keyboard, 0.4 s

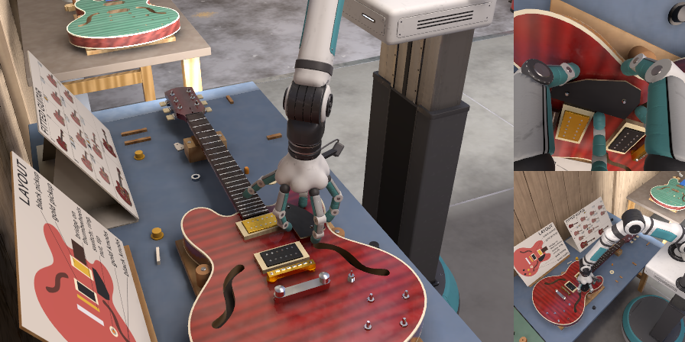R 61 722 896, -5 100 -2, -19 -3 -98, 82, tips 0 -53 147, 54 -18 147, 37 51 147, -18 25 148, -112 -36 130. Base. Camera 802, -2 56 83, 100 3 0

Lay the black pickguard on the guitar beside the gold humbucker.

> r10 thumb 0 -2 0 index -6 3 -1
